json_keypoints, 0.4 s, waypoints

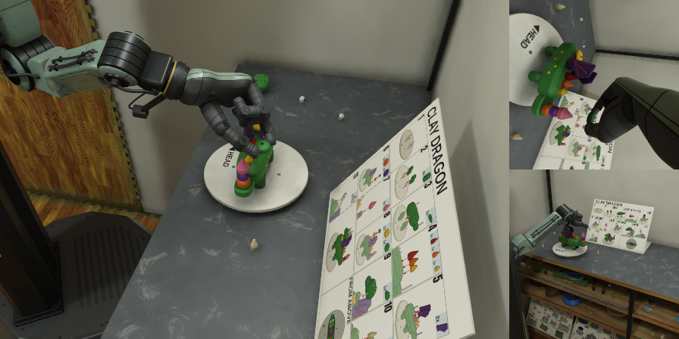R 466 -412 186, 36 -75 -56, 89 45 -1, 10, tips 20 38 149, 20 80 150, 8 54 76, -13 52 67. Base. Camera 251 -992 715, 24 68 -69, 94 -34 -1
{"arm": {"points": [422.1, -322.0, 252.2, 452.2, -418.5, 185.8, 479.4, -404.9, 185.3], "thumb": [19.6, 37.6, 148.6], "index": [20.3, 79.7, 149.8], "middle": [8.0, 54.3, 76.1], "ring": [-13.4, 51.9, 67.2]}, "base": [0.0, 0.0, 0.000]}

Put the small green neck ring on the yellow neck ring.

{"arm": {"points": [483.1, -276.2, 258.4, 489.0, -377.1, 192.9, 508.8, -373.9, 192.8], "thumb": [20.6, 48.6, 145.5], "index": [22.3, 68.9, 147.2], "middle": [8.0, 54.3, 76.4], "ring": [-13.4, 51.9, 67.1]}}
